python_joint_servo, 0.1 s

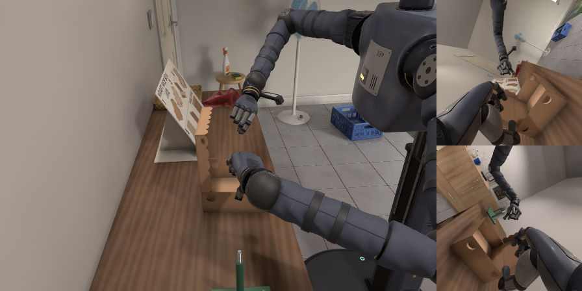R joints 89 61 -123 117 23 13 18, 458 -101 140, 44 44 -78, -8 89 46, 29, tips 16 17 107, 16 77 107, 6 43 74, -10 40 66, -21 39 59. L joints 17 49 -23 107 110 -58 -90, 472 148 141, 38 -49 -78, 19 87 -45, 29, tips 16 -17 107, 16 -78 107, 6 -44 75, -10 -40 66, -21 -39 60. Torso joints 739. Base. Camera 498 826 636, 3 -87 -50, -100 -1 -5
right.servo_j([1.561, 1.063, -2.142, 2.042, 0.408, 0.224, 0.320])
right.gripper.move(0.029)
right.move_thumb(0.016, 0.017, 0.107)
right.move_index(0.016, 0.077, 0.107)
right.move_middle(0.006, 0.043, 0.074)
right.move_ring(-0.010, 0.040, 0.066)
right.move_little(-0.021, 0.039, 0.059)
left.servo_j([0.300, 0.852, -0.408, 1.872, 1.914, -1.004, -1.564])
left.gripper.move(0.029)
left.move_thumb(0.016, -0.017, 0.107)
left.move_index(0.016, -0.078, 0.107)
left.move_middle(0.006, -0.044, 0.075)
left.move_ring(-0.010, -0.040, 0.066)
left.move_little(-0.021, -0.039, 0.060)
torso.move(0.739)
base.move(0.000, 0.000, 0.000)

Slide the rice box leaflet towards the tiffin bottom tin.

right.servo_j([1.573, 1.072, -2.143, 2.057, 0.409, 0.202, 0.323])
right.gripper.move(0.027)
right.move_thumb(0.017, 0.020, 0.106)
right.move_index(0.016, 0.074, 0.107)
right.move_middle(0.006, 0.044, 0.073)
left.move_index(0.016, -0.077, 0.107)
left.move_middle(0.006, -0.043, 0.074)
